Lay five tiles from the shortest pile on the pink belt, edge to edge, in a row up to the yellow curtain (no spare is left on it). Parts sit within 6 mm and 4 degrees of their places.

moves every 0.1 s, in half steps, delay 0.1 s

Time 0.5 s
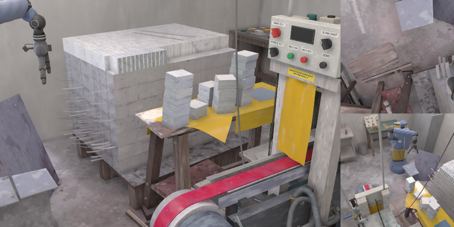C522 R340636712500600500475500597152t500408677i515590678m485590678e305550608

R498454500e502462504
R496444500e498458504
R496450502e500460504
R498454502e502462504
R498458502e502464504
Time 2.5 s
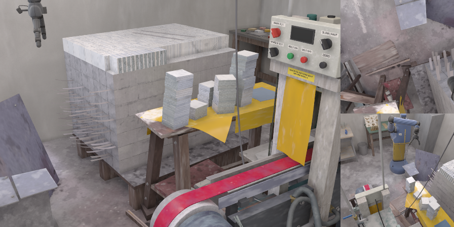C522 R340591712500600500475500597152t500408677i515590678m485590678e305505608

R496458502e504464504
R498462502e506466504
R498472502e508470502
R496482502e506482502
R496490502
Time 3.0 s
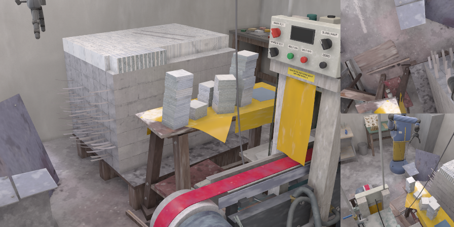C522 R340583712500600500475500597152t500408677i515590678m485590678e306496608

hold
hold
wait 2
B500499500
B502494500
B505487500
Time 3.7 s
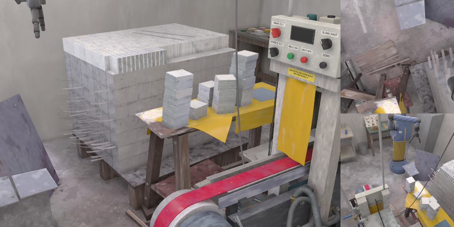C522 R340582712500600500475500597152t500408677i515590678m485590678e306496607

B507479500
B509472500
B511466500
B514460500
B516455500
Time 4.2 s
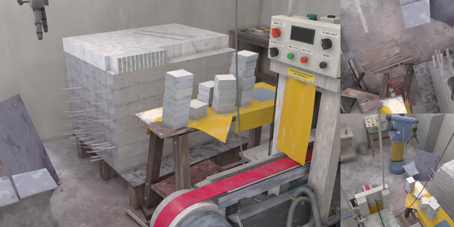C522 R349582698500600500475500597152t500408677i515590678m485590678e316496592

B517450500
B518446500
B518444500
B519442499
B520441499
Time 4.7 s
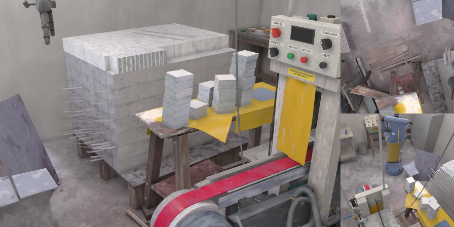C522 R366582673500600500475500597152t500408677i515590678m485590678e332496566

B520441500
B519442500
B519444500
B518448500
B516452500
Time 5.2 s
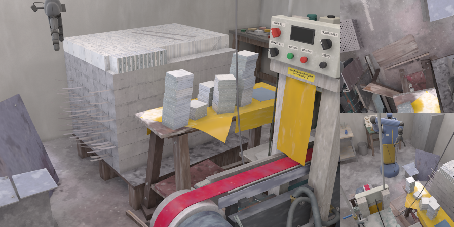C522 R384582644500600500475500597152t500408677i515590678m485590678e350496539

B515456500
B513461500
B511467500
B509474500
B506482500
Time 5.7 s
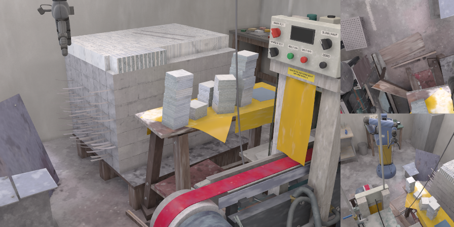C522 R396582625500600500475500597152t500408677i515590678m485590678e362496521

B503489500
B502495500
B503500500
B507503500
B511504500
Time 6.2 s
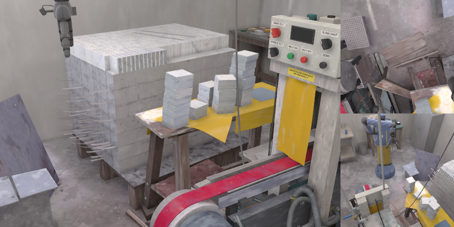C522 R399582622500600500475500597152t500408677i515590678m485590678e365496519

B516504501
B521506501
B524507501
B528508501
B533509502
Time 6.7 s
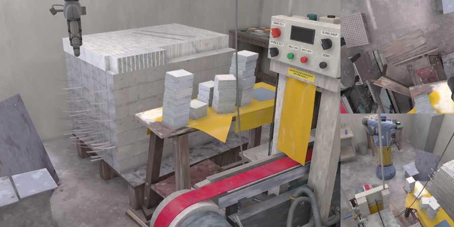C522 R409582628500600500475500597152t500408677i515590678m485590678e376496526

B536510502
B539511501
B542511501
B545512502
B547513502
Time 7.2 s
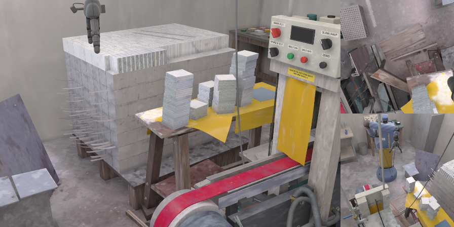C522 R428582640500600500474500597152t500408677i515590678m485590678e396496538

B548513502
B549513503
B551514502
B551514502
B551514502
